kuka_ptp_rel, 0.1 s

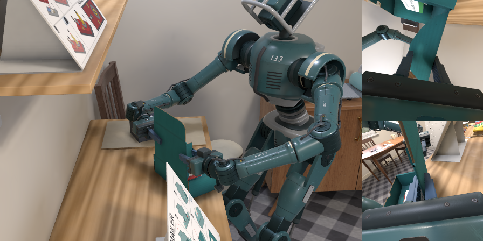R joints 45 26 -38 69 -60 72 -80, 543 -55 938, -2 98 -18, 100 2 0, 10. L joints 73 44 -94 74 -8 57 -106, 528 93 938, 0 -99 -17, 100 0 0, 40. Torso joints 369. Base. Camera 1248 1180 1670, -49 -77 -42, -84 54 -2

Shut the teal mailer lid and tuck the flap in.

R: GRIP(5.3)
L: PTP_REL {A1 0.15, A2 -0.82, A3 0.01, A4 -0.57, A5 -0.29, A6 -0.17, A7 0.13}
L: GRIP(31.0)
